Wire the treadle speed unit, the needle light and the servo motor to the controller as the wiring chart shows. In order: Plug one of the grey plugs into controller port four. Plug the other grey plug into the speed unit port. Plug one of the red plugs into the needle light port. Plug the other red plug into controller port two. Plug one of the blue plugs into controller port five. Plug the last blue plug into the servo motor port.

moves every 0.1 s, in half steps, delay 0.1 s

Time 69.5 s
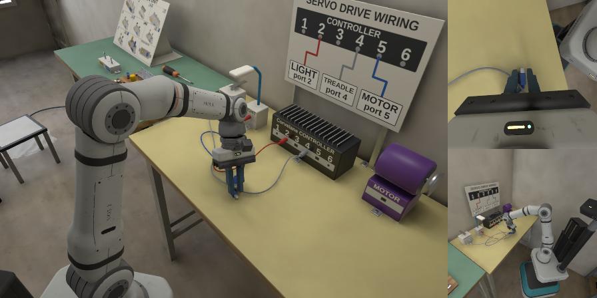C539 R506660404508591460411489457019e447566364

R500516500507500487500
hold
R500500500
R500498500500500500482
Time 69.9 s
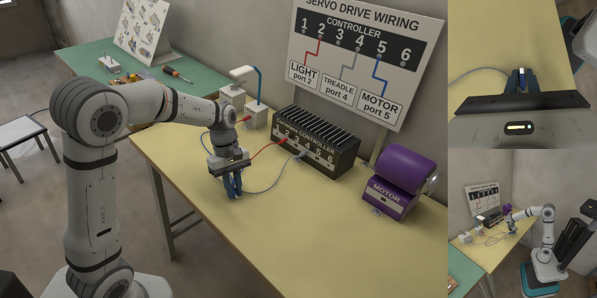C539 R506663404517592466410500456019e444565361

hold
R500500500
hold
hold
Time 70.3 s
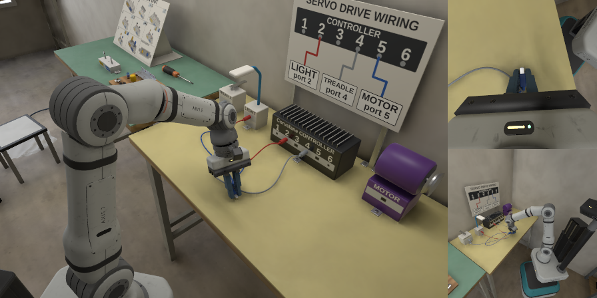C539 R505663404517592466410500456012e444564361

hold
R500500497
R500500489
R501500476
R501500462
R503500455
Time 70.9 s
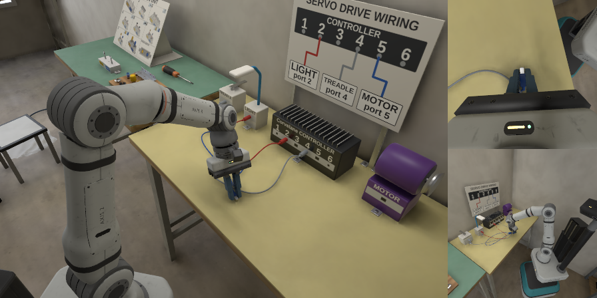C539 R506663402517592466410500456012e443564360

R503500458
R503500469
R500500483
R500500494500500500510
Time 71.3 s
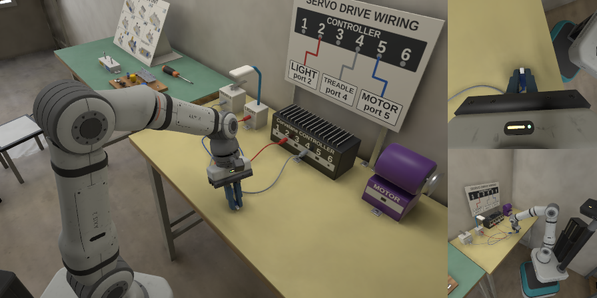C539 R506663394517592466410500456012e441563355

R500500500500500500506
hold
hold
R500498500
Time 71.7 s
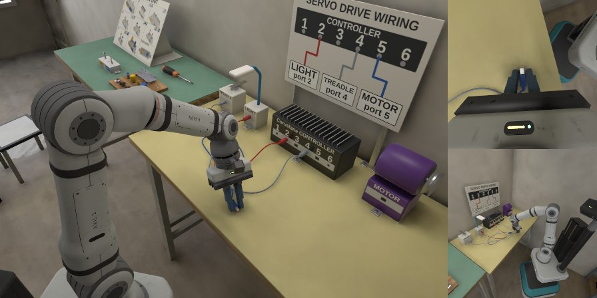C539 R506663393517592466410500456018e440563354

R499488501503500494500
R497476503507500484500
R492472503513500476500
R490478504515500470500
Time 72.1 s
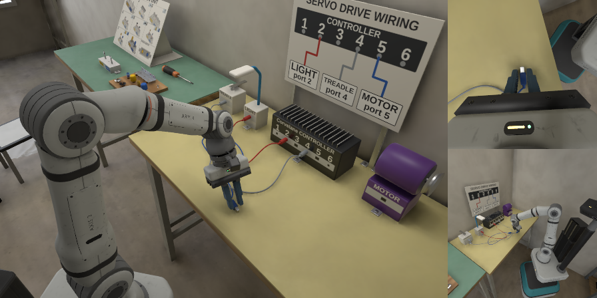C539 R506660393524592469411509456018e437562352

R489482506515500467500
R489486506515500467500
R487490504515500470500
R490492504513500476500
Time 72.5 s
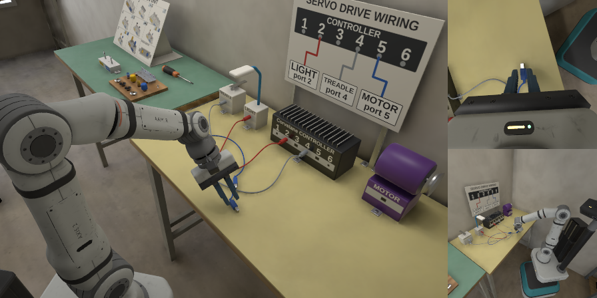C539 R503656394546587480416535459018e428562342

R494494503507500487500
hold
hold
R501510499500500500500
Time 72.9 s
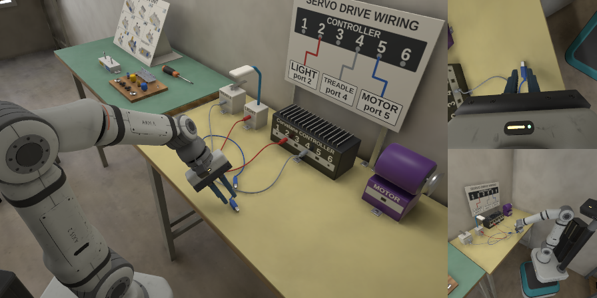C539 R502655395553583484419543460018e425562337

R503520500
R504524501
R503524500
R501520499
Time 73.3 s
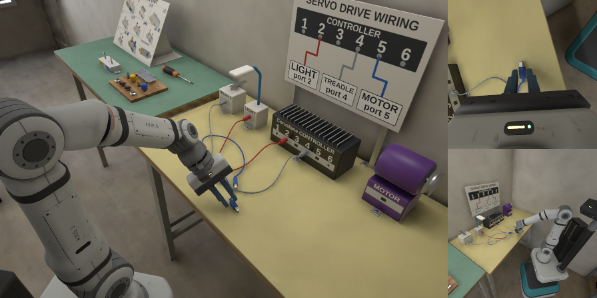C539 R503659395553583484419544461018e426562339

R503514500
R506506503
R508504503
R511504506499498501500
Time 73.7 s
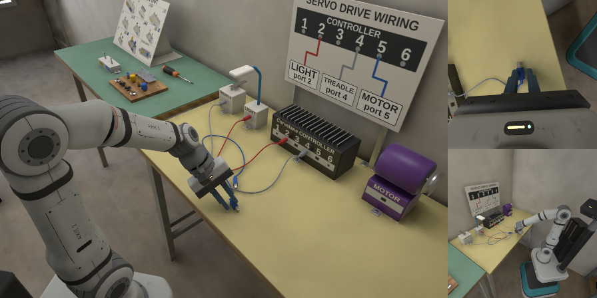C539 R503661395553583484419544461018e428562341

R511506506496498504500
R510506504494500511500
R508506503492500517500
R507506501489500523500
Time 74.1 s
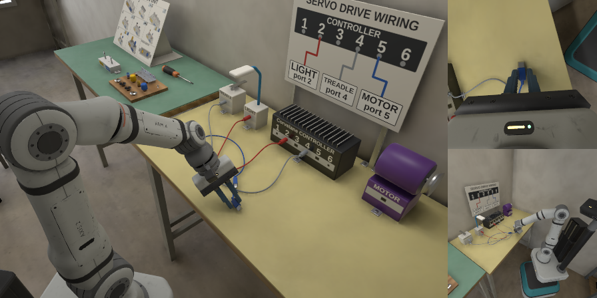C539 R506662396549585482417539459018e429562343

R507506504486500528500
R507504504486500531500
R507504504486500531500
R506504503486500528500
